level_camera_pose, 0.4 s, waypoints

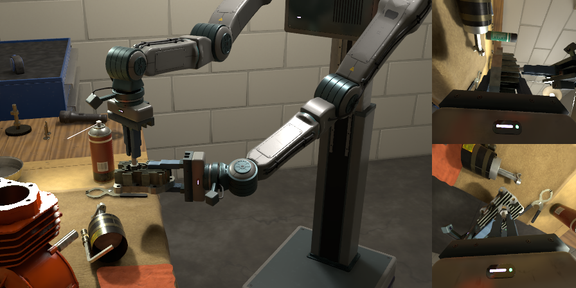R -194 521 1115, 0 100 0, -72 0 69, 10. L -149 584 1111, -100 1 7, -1 -100 0, 46. Camera 709, 0 41 91, 100 1 0
R451630529500600500428500569010 L463646528400501507499400500046

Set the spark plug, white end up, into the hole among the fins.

R452634529500600500428500569000 L463646528400500507500400500036
